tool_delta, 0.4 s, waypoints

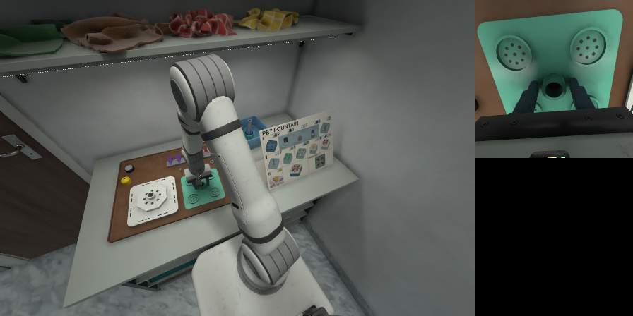R -175 683 442, 0 100 -1, -94 -1 -34, 50. Base. Camera 707, 0 74 67, 100 0 0

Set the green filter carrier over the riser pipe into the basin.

R500500500500500500460 B500500500
